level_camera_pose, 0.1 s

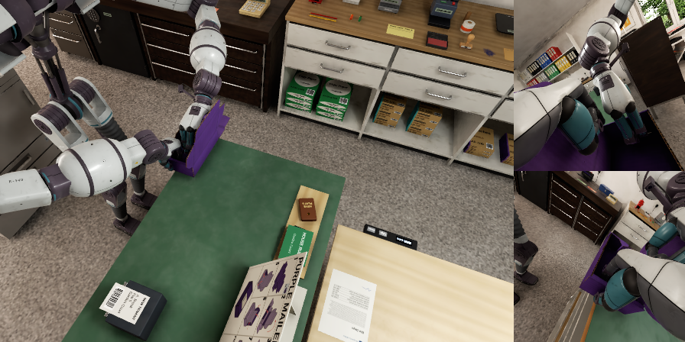R -301 1008 763, -3 100 -5, 36 6 93, 4, tips 20 48 153, 29 72 153, 7 72 153. L -227 925 774, -13 89 -44, 14 45 88, 0, tips 30 -54 100, 26 -60 154, 8 -55 93. Base. Camera 1879, 2 81 59, 100 -3 0
R425752441497600495536506593004t500500500i500500500m500500500 L443731443487589456514545588000t500500500i500500500m500500500 B500500500

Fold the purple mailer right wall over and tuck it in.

R425752441497600495536506593000t502519493i500485494m500493497 L443735438489589455514546588000t499499500
